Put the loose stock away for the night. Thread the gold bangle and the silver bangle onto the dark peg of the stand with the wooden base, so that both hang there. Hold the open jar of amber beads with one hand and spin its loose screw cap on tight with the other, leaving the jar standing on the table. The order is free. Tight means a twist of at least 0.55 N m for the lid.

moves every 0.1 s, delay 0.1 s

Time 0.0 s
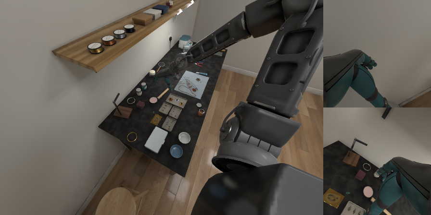C555 R501621375500600500412500547096t515488623i521606624m504606625r487607622e578512326 L347591199500600501589500454096t515512623i521394624m504394625r487393622e424589135 E437555

hold
Rm500498500
Ri498500500m500481499r500489501
Ri496500500m500456485r500458494
Ri495500500m502445462r502437467
Rm502459456r503449447
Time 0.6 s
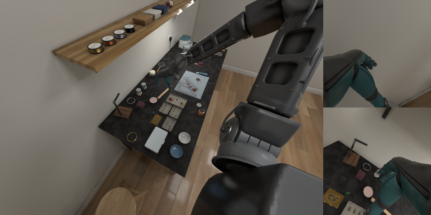C555 R501621375500600500412500547081t515488623i517606624m504561609r488563614e578512326 L347591199500600501589500454096t515512623i521394624m504394625r487393622e424589135 E437555

Ri498500500m502482469r502478457
Rr501496479
Rm500499494r500499493
Rt500501500i500499500m500500495r500500495
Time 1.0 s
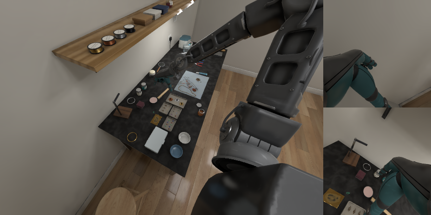C555 R501621375500600500412500547072t515488623i516605624m506543578r490539570e578512326 L347591199500600501589500454096t515512623i521394624m504394625r487393622e424589135 E437555

Rt500512501i500489501 L504505501
Rt500514501i500488501 L510513503
Rt500513499i499485495 L517522505
Rt500511493i500486488 L522529506
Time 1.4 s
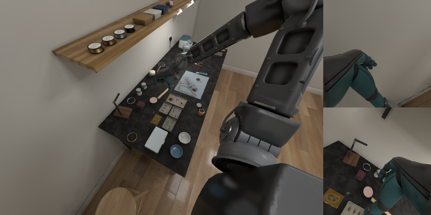C555 R501621375500600500412500547051t515502624i515591624m506544574r490540566e578512326 L351596200500600500589500454096t515512623i521394624m504394625r487393622e426592132 E437555

Rt501513485i501487483 L526535508
Rt500511485i501490488 L529538508500500500500
Rt501511489i501490494 L530539509
Rt501514495i501490499 L530539509
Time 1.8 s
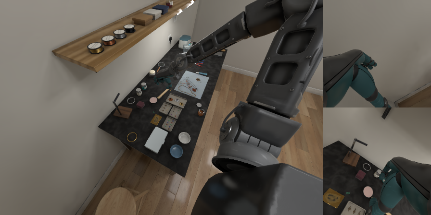C555 R501621375500600500412500547028t516516608i516575608m506544574r490540566e578512326 L363611204500600500589500454096t515512623i521394624m504394625r487393622e432598124 E437555

Rt501508498i500499499 L529537508
Rt501507498i501496498m500500499r500500498 L526534507500500500500
Rt500499500i501495500m500500501r501500500 L520527506
Rt500504500i500496501m500500501r500500501 L514519505
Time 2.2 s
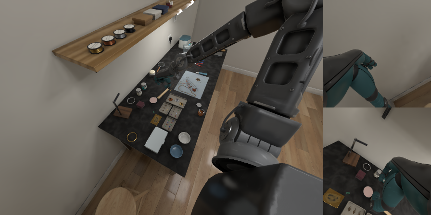C555 R501621375500600500412500547015t517526606i517568607m506544574r490540565e578512326 L374625207500600500589500454096t515512623i521394624m504394625r487393622e437602119 E437555

Rt500500501i500496501r500500501 L508510503
Rt500503500
Rt500500499i500498499
Rt501509496i502490496m500500497r500500498
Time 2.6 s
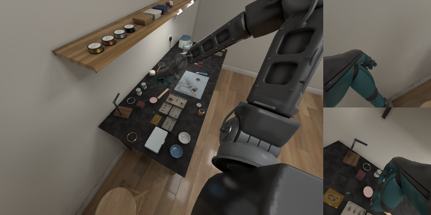C555 R501621375500600500412500547011t517528606i518565608m506543575r490540566e578512326 L376628208500600500589500454096t515512623i521394624m504394625r487393622e438603118 E437555

Rt500501500i500499500m500500499r500500499
Rt501504499i501495499m500500499r500500499
R498502499500499501500t500497502i499505502m500500502r500500501
R495504497500498502500
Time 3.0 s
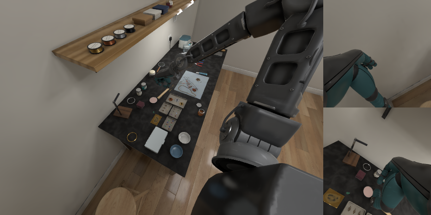C555 R501621375499600500411499546005t518532605i518561606m506543573r490540565e578513327 L376628208500600500589500454096t515512623i521394624m504394625r487393622e438603118 E437555

R491506494500497502500
R488509492500495503500
R485511490500494505500
R482513488501494506500
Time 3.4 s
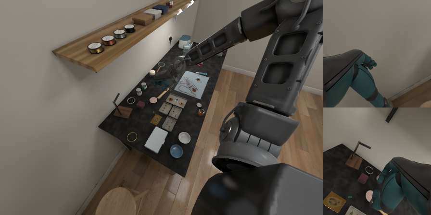C555 R496625372494600500409495540009t517530606i518565608m506543575r490540566e579517331 L376628208500600500589500454096t515512623i521394624m504394625r487393622e438603118 E437555

R480514486501494507500
R478515484502493508500
R476515483502493509500
R475516482502493509500e506532520
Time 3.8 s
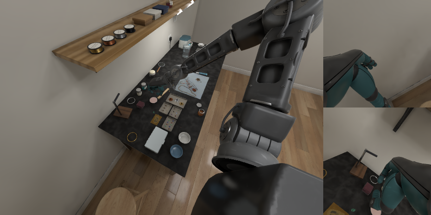C555 R486631366483599501406484531009t517530606i518565608m506543575r490540566e579526338 L376628208500600500589500454096t515512623i521394624m504394625r487393622e438603118 E437555

R475515481503494509500e508537520
R476515480504495509500e508540518
R476514480505496509500e507543517 Le499497498
R477514480505498509500e507546515
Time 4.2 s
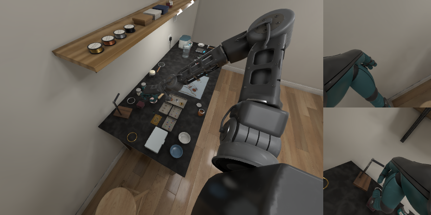C555 R475637358471596505407471523009t517530606i518565608m506543575r490540566e582542346 L376628208500600500589500454096t515512623i521394624m504394625r487393622e438602118 E437555

R478513481505500508500e506548513
R481514481505501506500e506551510
R484514482505501504500e507554506
R487514482504502503500e508555502
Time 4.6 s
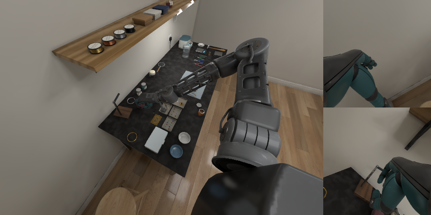C555 R467643350463592512410461521009t517530606i518565608m506543575r490540566e585564350 L376628208500600500589500454096t515512623i521394624m504394625r487393622e438602118 E437555

R490514483504503501500e506555498
R493514483504503498500e505552495 L500500500
R497515483503503496500e505553490
R499515482502502495500e505553486
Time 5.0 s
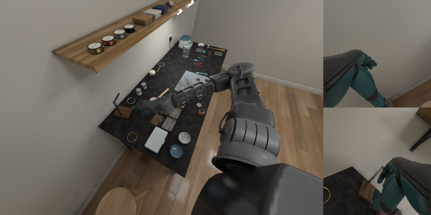C555 R464649343465592518410462523009t517530606i518565608m506543575r490540566e587586348 L376628208500600500589500454096t515512623i521394624m504394625r487393622e438602118 E437555

R503516482501501493500e505551482
R504516481501500492500e504549479
R506516480500498491500e503547475
R508515479499497490500e503544473
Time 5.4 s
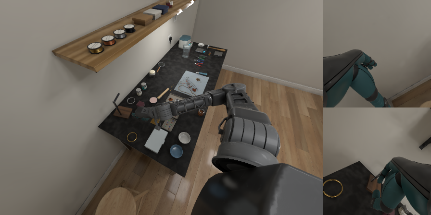C555 R466656334476595518407472523009t517530606i518565608m506543575r490540566e589607339 L376628208500600500589500454096t515512623i521394624m504394625r487393622e438602118 E437555

R510514478498496490500e502541471
R510513478497495491500e502537471
R510511478497493491500e501533470
R510510478497492492500e500529470
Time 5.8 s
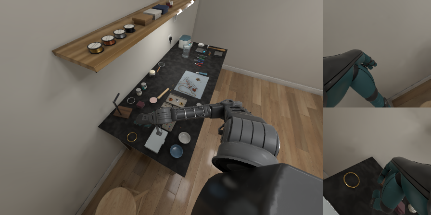C555 R470662324488599513402487516009t517530606i518565608m506543575r490540566e590623327 L376628208500600500589500454096t515512623i521394624m504394625r487393622e438602118 E437555

R510508478496492493500e500526470
R510507479496492494500e499523472
R509505481496492495500e499519473
R508504483497493496500e498516475
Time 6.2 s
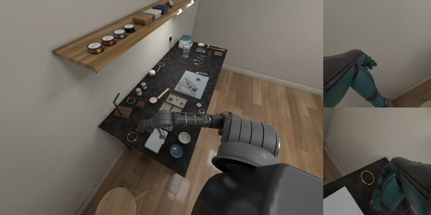C555 R475665315496600506400496504009t517530606i518565608m506543575r490540566e590633314 L376628208500600500589500454096t515512623i521394624m504394625r487393622e438602118 E437555

R507503485497493497500e498513478
R506502487497494497500e498511481
R505501490497495498500e498509485
R503501491498496499500e499507488
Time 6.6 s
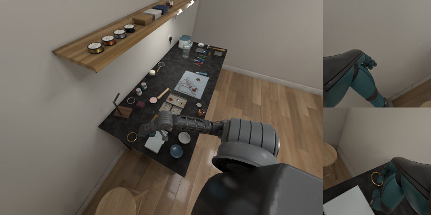C555 R478666309499600501400499495009t517530606i518565608m506543575r490540566e589638306 L376628208500600500589500454096t515512623i521394624m504394625r487393622e438602118 E437555

R502501494499497499500e499505491
R501500497499498499500e499502495
R501500499e500501498
hold
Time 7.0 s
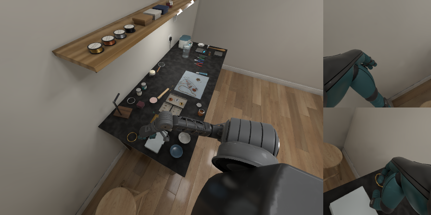C555 R478666307500600500400500492009t517530606i518565608m506543575r490540566e589639303 L376628208500600500589500454096t515512623i521394624m504394625r487393622e438602118 E437555

hold
hold
hold
B508500503
B521500508
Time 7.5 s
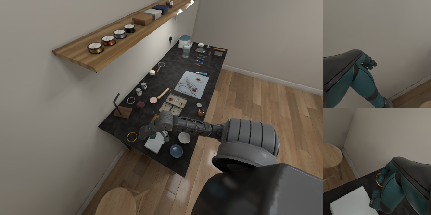C555 R478666307500600500400500492009t517530606i518565608m506543575r490540566e588639304 L376628207500600500589500454096t515512623i521394624m504394625r487393622e437602118 E437555

B537500514
B550499519
R497499501 B557499521
B557498521
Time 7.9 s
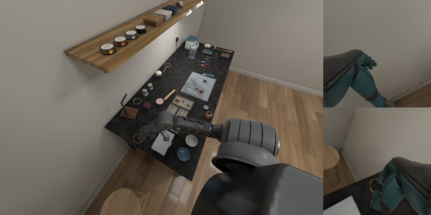C555 R474666311500600500400500491009t517530606i518565608m506543575r490540566e580639311 L372628210500600500589500455096t515512623i521394624m504394625r487393622e434601122 E437555

B551497519
B540497516
B526498511
hold
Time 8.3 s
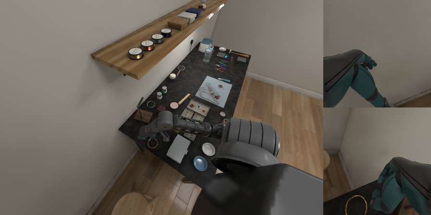C555 R473663307500600500400500491009t517530606i518565608m506543575r490540566e583637305 L372625206500600500589500455096t515512623i521394624m504394625r487393622e435599117 E437555

hold
hold
hold
hold
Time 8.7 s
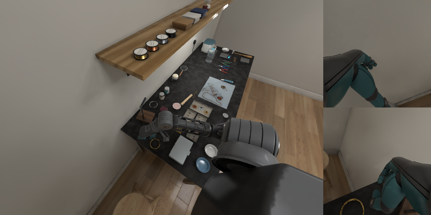C555 R479667306501600500400501492009t517530606i518565608m506543575r490540566e589640303 L377629206500600500589500454096t515512623i521394624m504394625r487393622e439603117 E437555

hold
hold
R500508500
R500518500
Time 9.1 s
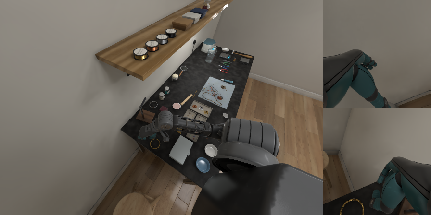C555 R479667306500600500400500492009t517530606i518565608m506543575r490540566e589640302 L377629206500600500589500454096t515512623i521394624m504394625r487393622e439603117 E437555

R501528499
R501533498
R500534499
R500531500
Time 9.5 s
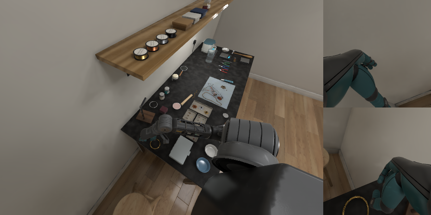C555 R479679306501600500400501492009t517530606i518565608m506543575r490540566e591641299 L377629206500600500589500454096t515512623i521394624m504394625r487393622e439603117 E437555

R500524500
R501516500
R500508500
hold
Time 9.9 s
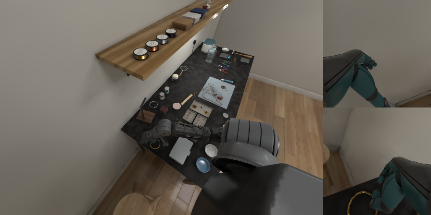C555 R479689306501600500400501492009t517530606i518565608m506543575r490540566e592641298 L377629206500600500589500454096t515512623i521394624m504394625r487393622e439603117 E437555

hold
hold
R500501500
R500503500
R500505500500499501500
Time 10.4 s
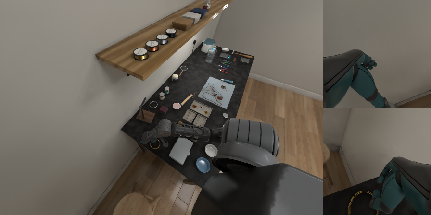C555 R479689306500600500400500492009t517530606i518565608m506543575r490540566e592641298 L377629206500600500589500454096t515512623i521394624m504394625r487393622e439603117 E437555

R501506499
R501506500
R500506500
R500505500
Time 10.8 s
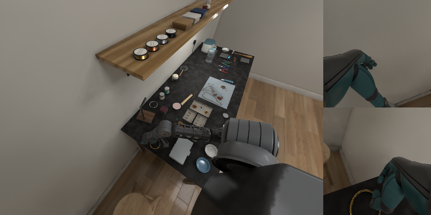C555 R479692305500600500400500491009t517530606i518565608m506543575r490540566e592641298 L377629206500600500589500454096t515512623i521394624m504394625r487393622e439603117 E437555

R500505500
R500506500
R500506500
R500505500
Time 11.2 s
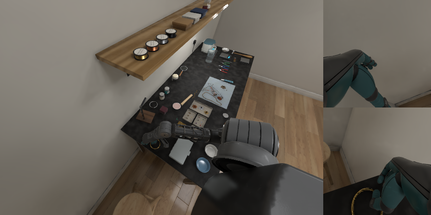C555 R479694305500600500400499491009t517530606i518565608m506543575r490540566e592641297 L377629206500600500589500454096t515512623i521394624m504394625r487393622e439603117 E437555

R500505500
R500505500
R500505500
R500505500
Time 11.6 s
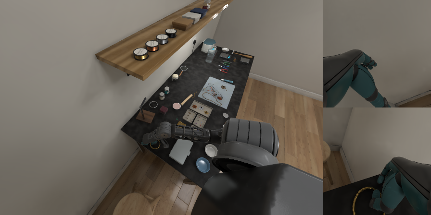C555 R479696305500600500400500491009t517530606i518565608m506543575r490540566e592641297 L377629206500600500589500454096t515512623i521394624m504394625r487393622e439603117 E437555

R500506500e499502496
R500505500
R501500500
Rt500499501
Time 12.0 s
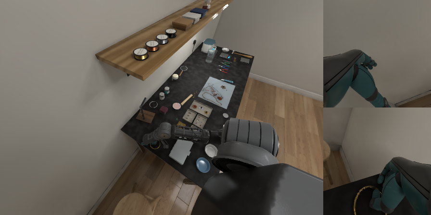C555 R479697305499600500400499491009t517530606i518564607m506543575r490540566e592642296 L377629206500600500589500454096t515512623i521394624m504394625r487393622e439603117 E437555

hold
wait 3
Rt500505500i500496501
hold
Ri500495500
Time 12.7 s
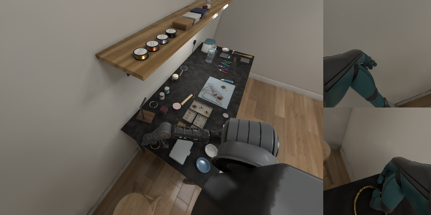C555 R479697305499600500400499491005t517533606i518562608m506543574r490540566e592642296 L377629206500600500589500454096t515512623i521394624m504394625r487393622e439603117 E437555

Ri501495500
Rt500501500i501495500
Rt500501500i501495500
Rt500502500i500495500
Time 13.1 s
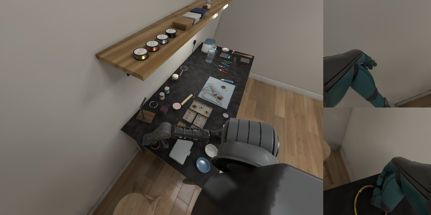C555 R479697305499600500400499491000t518535606i519556608m506543574r490540566e592642296 L377629206500600500589500454096t515512623i521394624m504394625r487393622e439603117 E437555

Rt500503500i500495500
R501502500t500503500i500496500
Rt500503500
R501501500t500500499i500499499
Rt501503498i501497498m500500497r500500498
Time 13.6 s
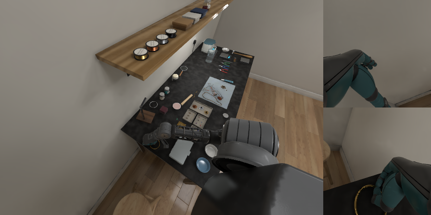C555 R479697305499600500400499491000t517537607i519553608m506543574r490540566e592641296 L377629206500600500589500454096t515512623i521394624m504394625r487393622e439603117 E437555

Rt501503497i501496497r500500497
Rt501504498i501495498m500500497
Rt500504498m500500497r500500497
Rm500500497r500500497
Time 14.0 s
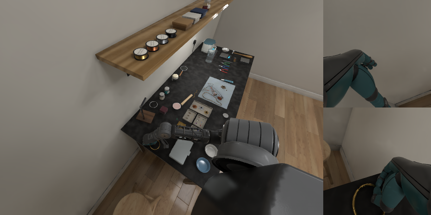C555 R479697305499600500400499491000t518537606i519552607m506543571r490540563e592641296 L377629206500600500589500454096t515512623i521394624m504394625r487393622e439603117 E437555

Rm500500497
R500499500m500500497r500500497
R500495500
R500489499m500500497r500501497
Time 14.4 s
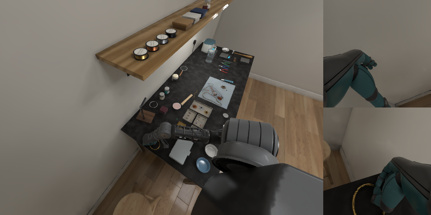C555 R479697305500600500400500491000t518537606i519552608m506543567r490540559e592641296 L377629206500600500589500454096t515512623i521394624m504394625r487393622e439603117 E437555

R500482500501500499500
R500477500m500500497r500501498
R500471500
R500468499
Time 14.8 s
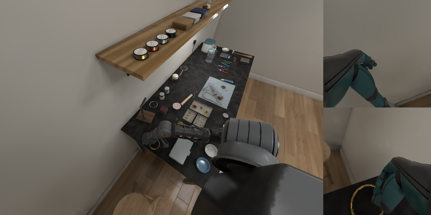C555 R479689305500600501400500491000t518537606i519552608m506543564r490541557e592641298 L377629206500600500589500454096t515512623i521394624m504394625r487393622e439603117 E437555

R500473500m500501499r500502499
R500481500
R500490500
hold
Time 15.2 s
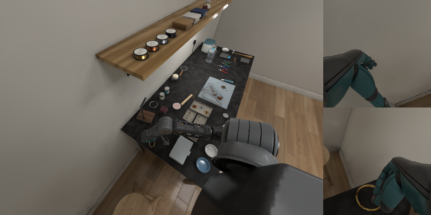C555 R479678305500600501400500491000t518537606i519552608m506544563r490543556e592640300 L377629206500600500589500454096t515512623i521394624m504394625r487393622e439603117 E437555

hold
R500499501
R500493507500499500500t500507496i501493495m500500501r500499501
R501484516500498501500t501512493i502489492
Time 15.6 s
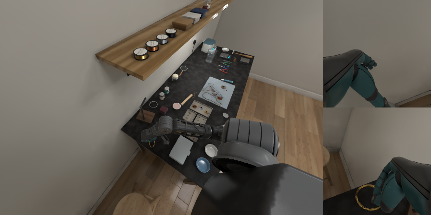C555 R480677306500600501400501490000t518537606i519552608m506544563r490543556e592640301 L377629206500600500589500454096t515512623i521394624m504394625r487393622e439603117 E437555

R505475527500497501500t502513493i503488491e502491518
R509470534499496501500t502514493i503487491m500501500e503487522
R511467538499495501500r500501499e504484525
R511466540500494500500e503483526
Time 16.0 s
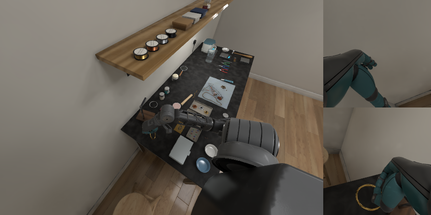C555 R483665320499600500401499485000t518538606i519552608m506545563r490543556e593634310 L377629206500600500589500454096t515512623i521394624m504394625r487393622e439603117 E437555

R510467542500493500500m500500499e499484525
R508469544499493501500
R505471546499493501500
R501474548500493501500
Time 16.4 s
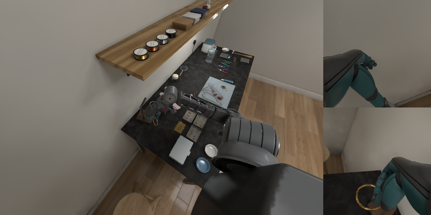C555 R486652338497600499403497475000t518538606i519552608m506545562r490543555e591628321 L377629206500600500589500454096t515512623i521394624m504394625r487393622e439603117 E437555

R496478550500493501500
R492481551500493501500
R486485550500492501500
R482489549500492501500
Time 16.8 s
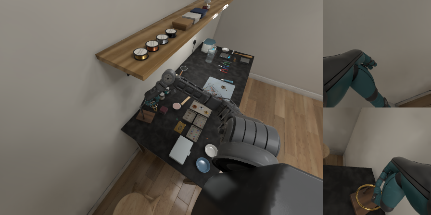C555 R482644359495600498407495464000t518538606i519552608m506545562r490543555e582621333 L377629206500600500589500454096t515512623i521394624m504394625r487393622e439603117 E437555

R479494545500492501500
R478498539500493501500
R480500526500495501500
R484501514500496501500
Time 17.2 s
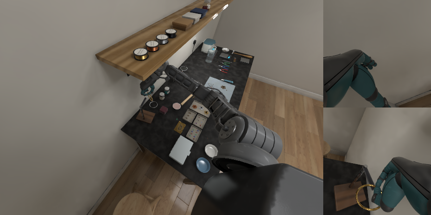C555 R473642375494600496411493455000t518538606i519552608m506545562r490543555e567616342 L377629206500600500589500454096t515512623i521394624m504394625r487393622e439603117 E437555

R491501505
hold
hold
hold
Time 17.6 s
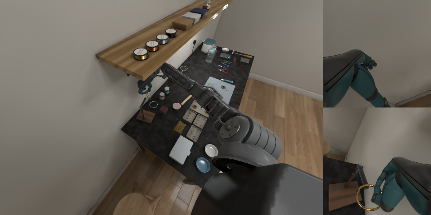C555 R471643377494600496412493453000t518538606i519552608m506545562r490543555e564615342 L377629206500600500589500454096t515512623i521394624m504394625r487393622e439603117 E437555

R499501491
R498502482
R496502477
R494502477i503486490
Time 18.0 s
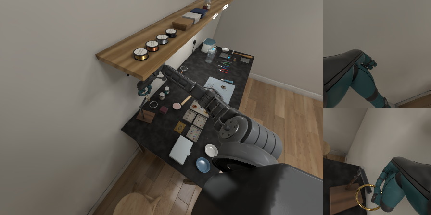C555 R470643371494600497412493453000t518538606i519552608m506545562r490543555e566617341 L377629206500600500589500454096t515512623i521394624m504394625r487393622e439603117 E437555

R493502479
R493504481
R495507485
R497509490
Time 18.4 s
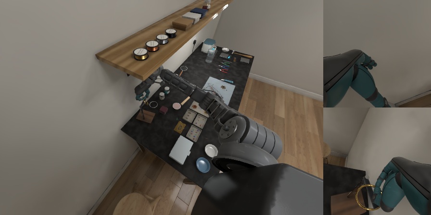C555 R468645363494600497412493453000t518538606i519552608m506545562r490543555e567619339 L377629206500600500589500454096t515512623i521394624m504394625r487393622e439603117 E437555

R499509494
R499507497
R500504498
hold
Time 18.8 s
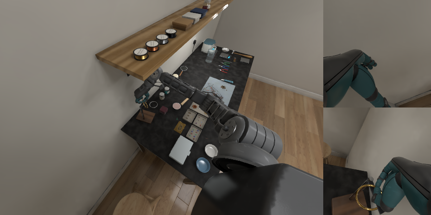C555 R467648361494600497412493453000t518538606i519552608m506545562r490543555e567621338 L377629206500600500589500454096t515512623i521394624m504394625r487393622e439603117 E437555

R500500500
hold
Rt501510495i502489492
Rt501503499i501496498
R500499500t500499500i500501500
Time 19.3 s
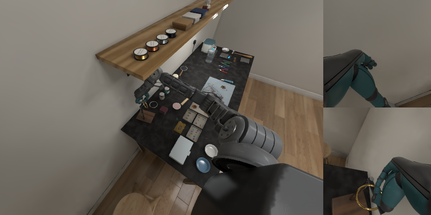C555 R467648361494600496412493453000t518538606i519552608m506545562r490543555e567621338 L377629206500600500589500454096t515512623i521394624m504394625r487393622e439603117 E437555

Rt500497500i499503500
R500498500t500495500i499506500
R500497500t499489501i498513500m500499505r500498504
R500494500t500494501i499510499m500498507r500497506
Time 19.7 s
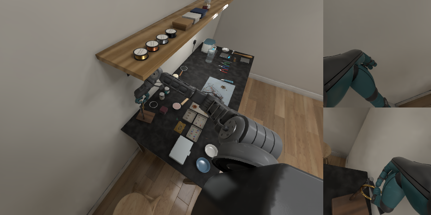C555 R467647361494600496412493453002t518534607i519556608m506545562r490543556e567620338 L377629206500600500589500454096t515512623i521394624m504394625r487393622e439603117 E437555

R501487501t500497499m500499509r500498507
R504480503501499500500t500501499m500500506r500499506
R515481512501496499500m500500504r500500504
R527489522501494499500m500500503r500500503
